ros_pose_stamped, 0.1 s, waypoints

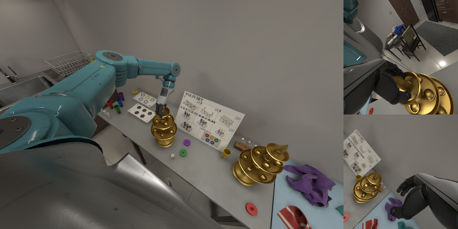R 410 -346 492, 0 0 -100, 98 20 0, 42, tips 15 18 124, 24 75 125, 7 75 125. L 423 348 312, 0 0 -100, 97 26 0, 36, tips 16 -20 124, 26 -72 125, 6 -71 125. Base. Head 35 47. Camera 82 46 775, 55 39 -74, 58 -82 0
right_pose: {position: {x: 0.4100, y: -0.3463, z: 0.4921}, orientation: {x: -0.631, y: -0.776, z: -0.001, w: 0.000}}
right_gripper: {position: 0.0419}
right_thumb: {thumb_x: 0.0149, thumb_y: 0.0184, thumb_z: 0.1240}
right_index: {index_x: 0.0242, index_y: 0.0753, index_z: 0.1254}
right_middle: {middle_x: 0.0068, middle_y: 0.0751, middle_z: 0.1252}
left_pose: {position: {x: 0.4235, y: 0.3475, z: 0.3117}, orientation: {x: -0.608, y: -0.794, z: 0.001, w: 0.001}}
left_gripper: {position: 0.0360}
left_thumb: {thumb_x: 0.0155, thumb_y: -0.0203, thumb_z: 0.1242}
left_index: {index_x: 0.0255, index_y: -0.0721, index_z: 0.1253}
left_middle: {middle_x: 0.0063, middle_y: -0.0705, middle_z: 0.1247}
base: {forward: 0.0000, left: 0.0000, turn_left: 0.000}
head: {pan: 0.613, tilt: 0.829}

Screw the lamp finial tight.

right_pose: {position: {x: 0.4101, y: -0.3463, z: 0.4921}, orientation: {x: -0.626, y: -0.779, z: -0.001, w: 0.001}}
right_gripper: {position: 0.0421}
right_thumb: {thumb_x: 0.0150, thumb_y: 0.0181, thumb_z: 0.1241}
right_index: {index_x: 0.0239, index_y: 0.0761, index_z: 0.1252}
right_middle: {middle_x: 0.0068, middle_y: 0.0759, middle_z: 0.1251}
left_pose: {position: {x: 0.4236, y: 0.3482, z: 0.3124}, orientation: {x: -0.608, y: -0.794, z: 0.000, w: 0.001}}
left_gripper: {position: 0.0397}
left_thumb: {thumb_x: 0.0155, thumb_y: -0.0192, thumb_z: 0.1240}
left_index: {index_x: 0.0246, index_y: -0.0747, index_z: 0.1250}
left_middle: {middle_x: 0.0062, middle_y: -0.0737, middle_z: 0.1247}
base: {forward: 0.0000, left: 0.0008, turn_left: 0.000}
head: {pan: 0.611, tilt: 0.829}
